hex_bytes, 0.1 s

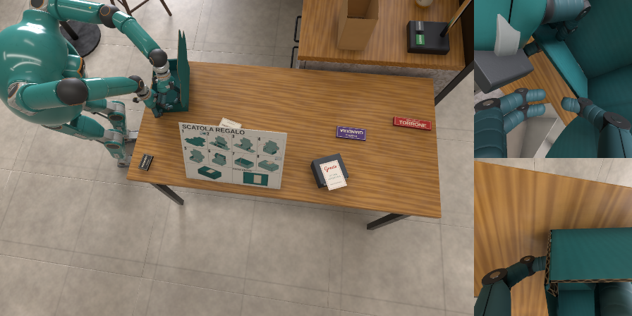R -477 1341 730, 19 98 0, -4 1 100, 4, tips 0 -11 127, 12 11 129, -12 10 130. L -400 1261 706, 4 90 -44, 61 33 72, 21, tips 0 20 130, 12 -18 131, -12 -18 131. Base. Camera 1364, -8 94 33, 100 8 0

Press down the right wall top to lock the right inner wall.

800800800800800800FFF800800800800800800800800800800800800800800800D68800800800800800800800800800800800800
